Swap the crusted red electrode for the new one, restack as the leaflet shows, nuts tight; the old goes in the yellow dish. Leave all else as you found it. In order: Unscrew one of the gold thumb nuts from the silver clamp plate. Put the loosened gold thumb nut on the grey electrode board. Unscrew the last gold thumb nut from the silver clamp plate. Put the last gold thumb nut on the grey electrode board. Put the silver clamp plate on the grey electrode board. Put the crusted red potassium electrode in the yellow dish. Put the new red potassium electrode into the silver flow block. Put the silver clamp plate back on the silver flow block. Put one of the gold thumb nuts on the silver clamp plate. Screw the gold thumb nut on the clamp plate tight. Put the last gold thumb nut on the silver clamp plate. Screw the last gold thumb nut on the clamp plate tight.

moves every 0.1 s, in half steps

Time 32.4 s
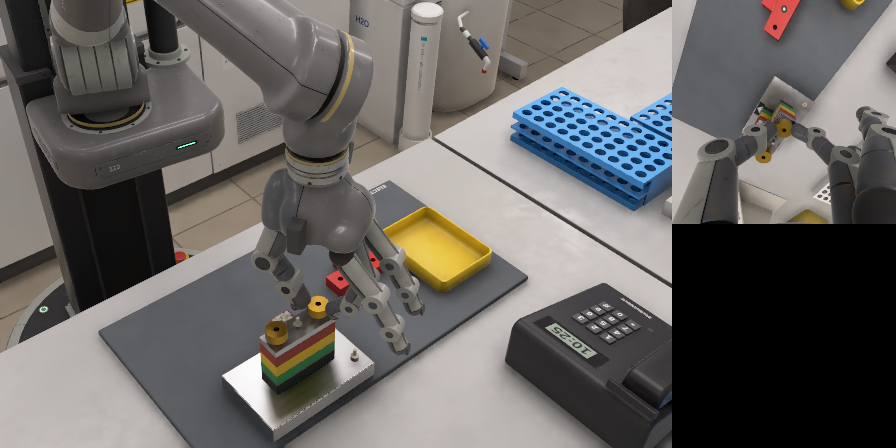C540 R493660408500600500597500476018t500478675i530600674m500519677r470601673e425584480

R500500500500422500500t500501500i500504498m500499500r500504498
R500500500500458500500t500499500i500506497m500501500r500506497
R500500500500512500500t500497500m500502500e498502496
R500500500500558500500t500496500m500503500
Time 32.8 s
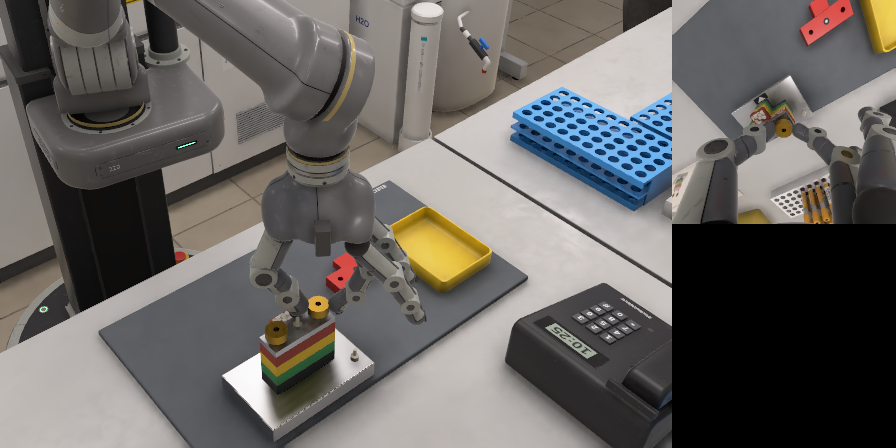C540 R493660408500600500600500505022t500476675i530604672m500521677r470604672e424585479

R500500500500584500500
R500500502500596500500
R500498500500600500500i500504497m500502500r500504498
R500498500500598500500t500498500i500512492m500502500r500512492
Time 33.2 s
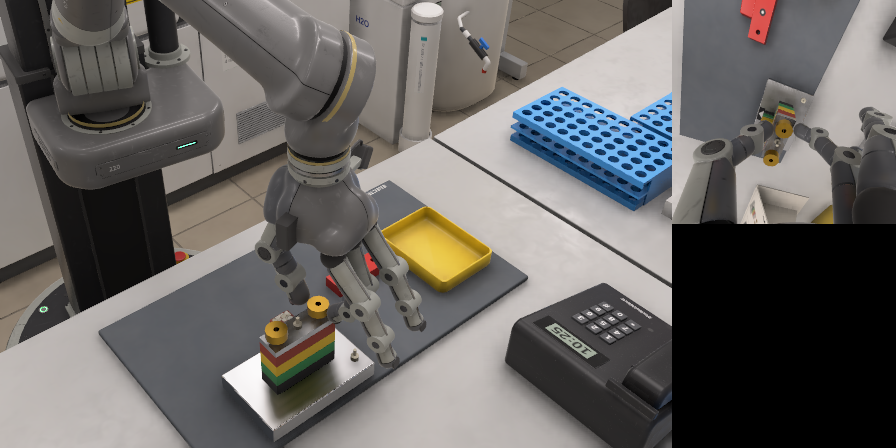C540 R493660408500600500580500439027t500474675i530605671m500524678r470606671e427584481

R500500500500598498500i500515489m500502500r500515490
R500502500500598498500t500502500i500516488m500498500r500516488
R498500500500598500500t500504500m500496500e507498505
R500498500500598500500
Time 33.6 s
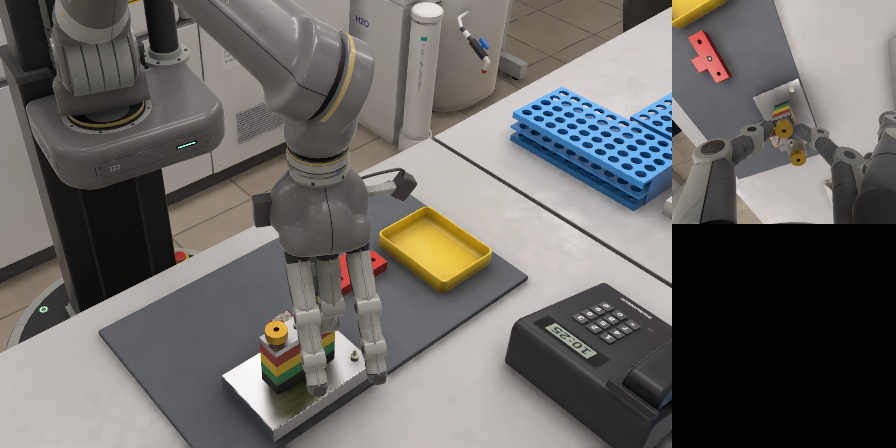C540 R493660408500600500516500401026t500474675i530623658m500523678r470623658e429583483

R500498500500590500500t500504500m500496500
R500500500500574500500t500501500m500498500
R500500500500532500500t500505498i500496503m500490497r500498502
R500500500500476500500t500510496i500493506m500483493r500493506
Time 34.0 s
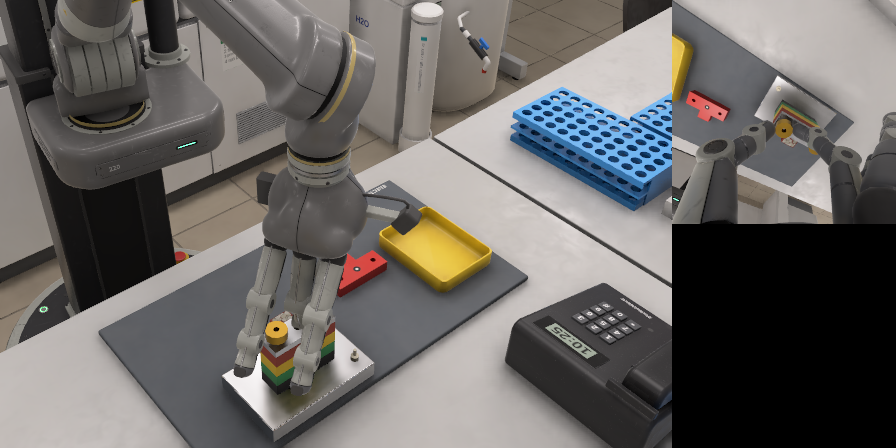C540 R493660408500600500466500406023t500476676i530624657m500522678r470625657e431583485

R500500500500434500500t500512496i500492506m500480492r500491508
R500500500500412500500t500513496i500492506r500491507
R500498500500402500500i500492506r500492506
R500498500500400500500i500492505r500493505
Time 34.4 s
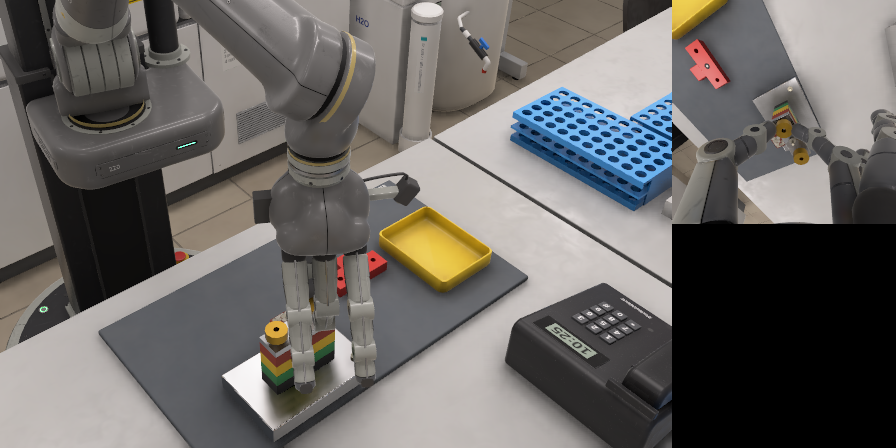C540 R493660408500600500526500404020t500478675i530614666m500520677r470611668e429583483

R500500500500402500500i500492505r500497502
R500500500500402500500i500492505
R500500500500402500500i500492505e483506488
R500500500500402500500i500492505
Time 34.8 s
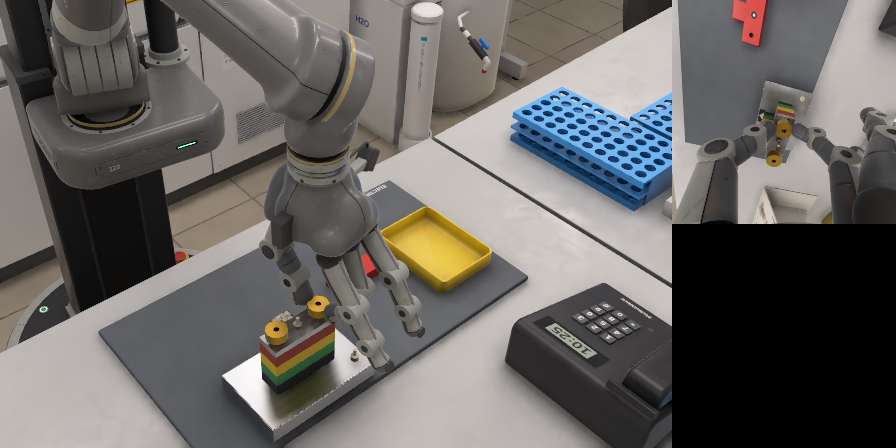C540 R493660408500600500585500448019t500477675i530604672m500520677r470606672e426584481

R500498500500402500500t500511496i500492504m500483493
R500498500500414500500t500509497m500486495
R500500500500432500500t500507498i500497501m500489497r500502499
R500500500500480500500t500503499i500501500m500495499r500501499
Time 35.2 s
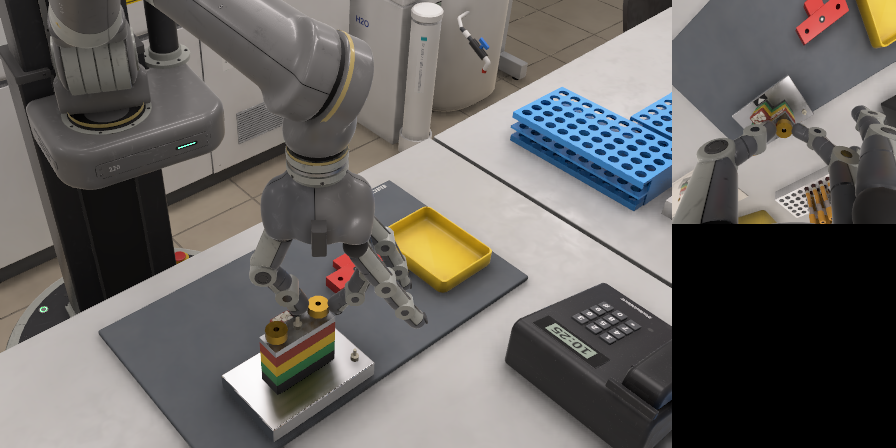C540 R493660408500600500599500510020t500477675i530596676m500521678r470605672e424585479

R500500500500534500500t500499500i500503499m500500499r500501500
R500500500500570500500t500498500i500503499m500501500
R500500500500590500500t500497500m500503500
R500500500500598500500t500497500m500503500r500499501
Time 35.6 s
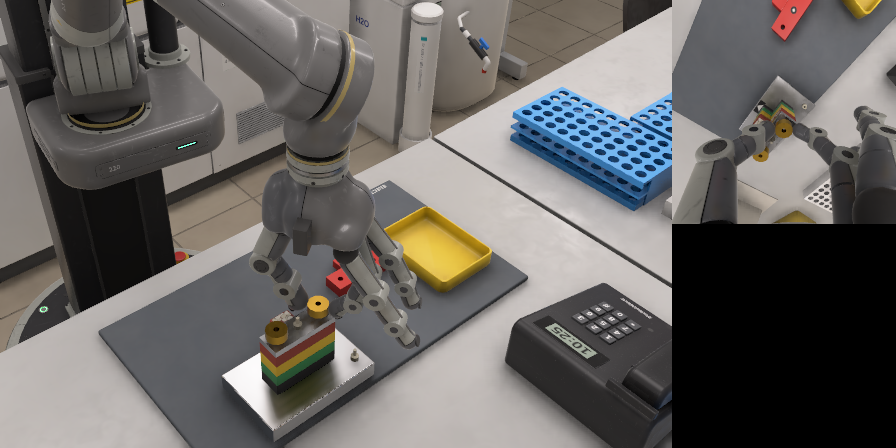C540 R493660408500600500597500476023t500476676i530599675m500522678r470606671e426584481

R500500500500600500500t500497500i500506497m500503500r500504497e509498505
R500500500500598500500i500515491m500502500r500512492
R500500500500598500500t500498500i500519487m500502500r500514490
R500498502500598498500t500504500i500519485m500496500r500515488
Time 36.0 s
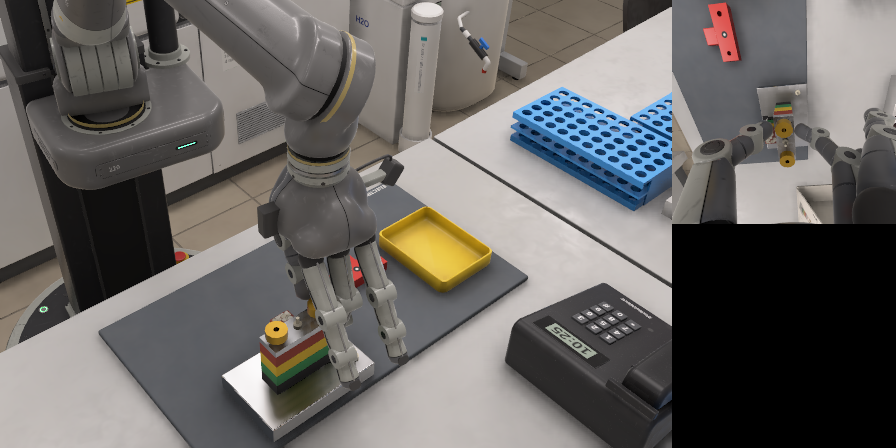C540 R493660408500600500553500415029t500473676i530609669m500525678r470612667e428583482

R500500500500598498500i500512490
R498500500500596500500r500506495
R500500500500584500500t500500501m500499500
R500498500500562500500t500504499i500498502m500493498r500498501
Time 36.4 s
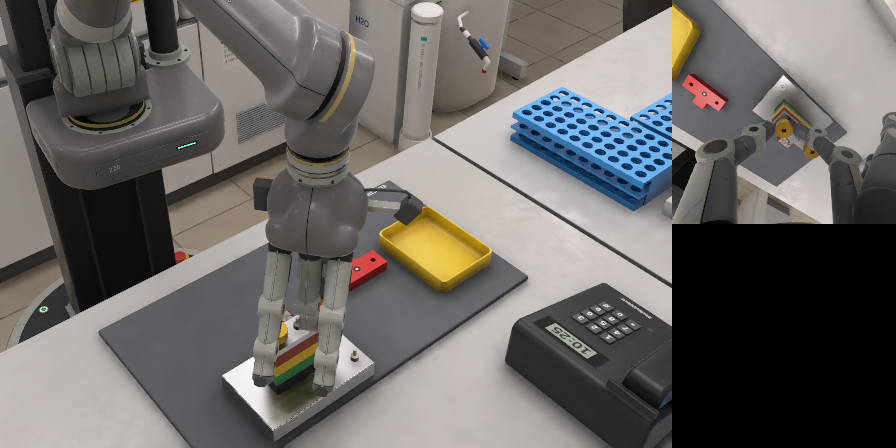C540 R493660408500600500476500403023t500476676i530624657m500522678r470625657e431583485

R500498500500512500500t500510497i500493506m500484495r500495505
R500500500500460500500t500514495m500480492r500493506
R500500500500426500500i500492506r500492506
R500500500500408500500t500513495i500492506m500481492r500492506e483504488
